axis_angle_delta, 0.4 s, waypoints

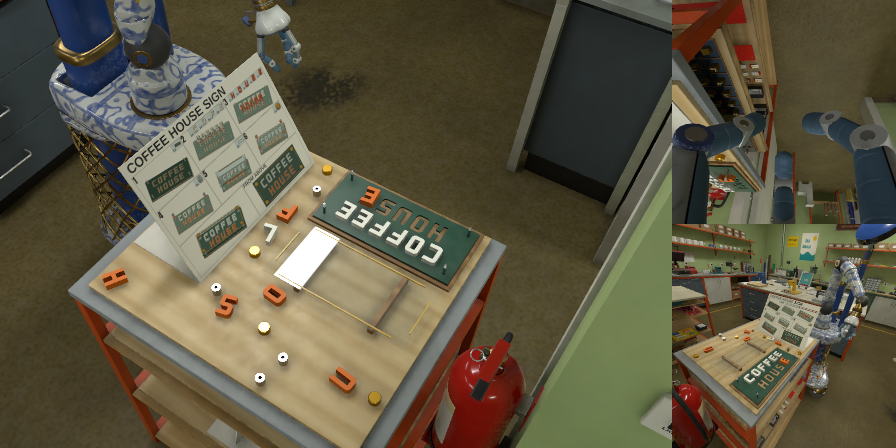R 315 217 101, 40 -8 -91, 52 84 16, 39, tips 0 -27 147, 23 14 147, -24 14 147. Base. Camera 1166 -902 1209, -33 53 -79, 84 54 1

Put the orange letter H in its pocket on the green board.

position: 0.0 0.0 0.0; gripper: 3.9; thumb: 0.0 -0.1 0.0; index: 0.0 0.1 0.0; middle: 0.0 0.1 0.0
base: 0.0 -4.0 -0.1
